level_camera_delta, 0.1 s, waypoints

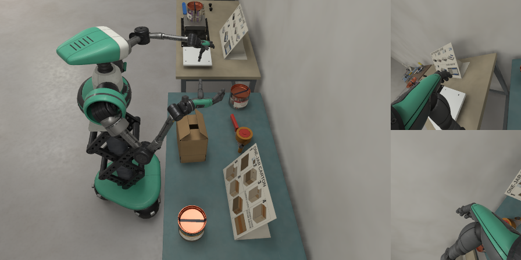R 110 864 991, 33 -24 91, 93 25 -27, 96, tips 15 -12 123, 21 106 124, 5 107 126, -13 107 122, -28 104 102. L 120 1139 1634, 14 98 14, -63 20 -75, 96, tips 15 30 112, 21 -123 112, 4 -124 114, -13 -125 109, -29 -120 89. Base. Camera 2209, 3 77 64, 100 -4 0

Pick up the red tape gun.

R502501498500500500500t500499500i500501500m500498500l500500500 L502501499500502500500t500500500i500500500m500500500r500500500l500500500 B507498460
